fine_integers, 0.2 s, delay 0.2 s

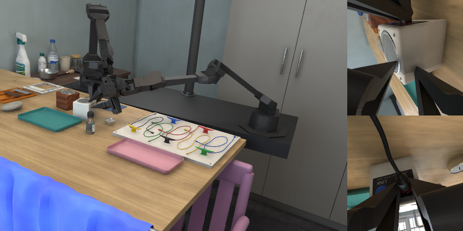R 425 -188 58, 63 12 -77, -18 98 1, 13. L 481 -154 69, 28 -82 -50, 24 56 -79, 24. Camera 1532 618 515, -87 -35 -34, -40 91 11
42544,-18781,5804,-2230,24351,895,1255,48072,-15383,6928,1191,24378,-13169,2440

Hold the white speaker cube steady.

42523,-18837,5870,-2193,24353,887,3156,48085,-15382,6922,1190,24365,-13155,2222
